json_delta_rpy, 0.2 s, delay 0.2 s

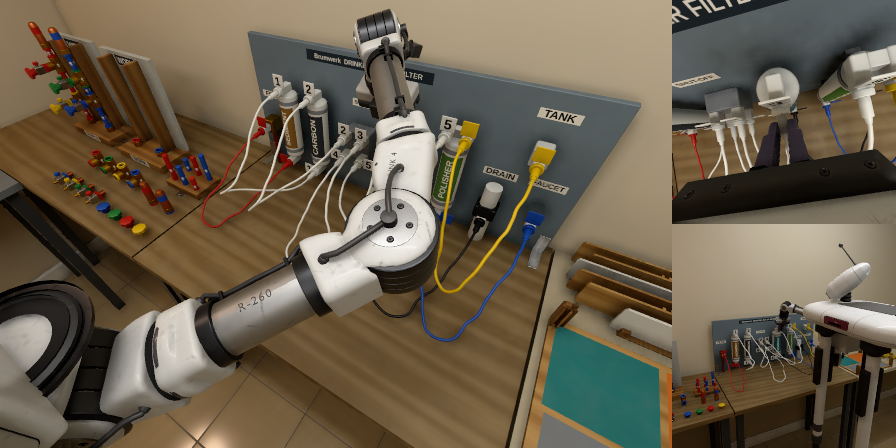R 904 -36 303, 41 -1 -91, 1 -100 1, 12. Base. Camera 295 -296 684, 57 39 -72, 54 -84 -4

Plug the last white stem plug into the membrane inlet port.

{"arm": {"position": {"x": -8.5, "y": 0.4, "z": -0.7}, "grip": 0.00}, "base": {"forward": 0.8, "left": 0.0, "turn_left": 0.0}}
